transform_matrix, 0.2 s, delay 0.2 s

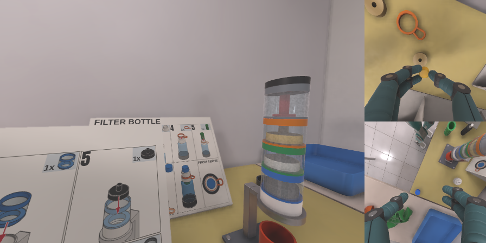R 302 -383 337, 0 0 -100, 80 60 0, 68, tips 0 -43 145, 12 42 146, -12 42 146. L 463 395 85, 1 0 -100, 43 -90 0, 12, tips 0 15 145, 12 -15 146, -12 -14 147. Base. Camera 196 -12 280, 99 -13 -7, -13 -99 0
right matrix: -0.601 0.799 -0.002 0.302 0.799 0.601 0.001 -0.383 0.002 -0.001 -1.000 0.337; gripper: 0.068; thumb: 0.000 -0.043 0.145; index: 0.012 0.042 0.146; middle: -0.012 0.042 0.146
left matrix: 0.901 0.434 0.008 0.463 0.435 -0.901 -0.001 0.395 0.007 0.004 -1.000 0.085; gripper: 0.012; thumb: 0.000 0.015 0.145; index: 0.012 -0.015 0.146; middle: -0.012 -0.014 0.147
base: 0.000 0.000 0.000

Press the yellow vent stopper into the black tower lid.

right gripper: 0.069
left matrix: 0.971 0.238 0.000 0.449 0.238 -0.971 -0.007 0.329 -0.002 0.007 -1.000 0.158; gripper: 0.000; thumb: 0.000 0.002 0.140; index: 0.012 -0.005 0.143; middle: -0.012 -0.003 0.143
